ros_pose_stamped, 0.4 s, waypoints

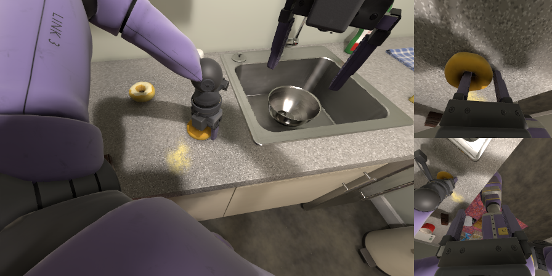R 323 56 269, 0 0 -100, 0 -100 0, 68. L 327 212 16, 0 0 -100, 0 -100 0, 40. Camera 100 45 381, 47 34 -82, 59 -81 0
right_pose: {position: {x: 0.3227, y: 0.0563, z: 0.2687}, orientation: {x: 1.000, y: 0.000, z: -0.001, w: 0.001}}
right_gripper: {position: 0.0680}
left_pose: {position: {x: 0.3268, y: 0.2119, z: 0.0159}, orientation: {x: 1.000, y: 0.001, z: 0.000, w: 0.000}}
left_gripper: {position: 0.0400}

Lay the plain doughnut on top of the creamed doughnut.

right_pose: {position: {x: 0.3229, y: 0.0563, z: 0.2687}, orientation: {x: 1.000, y: 0.000, z: 0.000, w: 0.000}}
left_pose: {position: {x: 0.3270, y: 0.2118, z: 0.0160}, orientation: {x: 1.000, y: 0.001, z: 0.002, w: -0.001}}
left_gripper: {position: 0.0170}
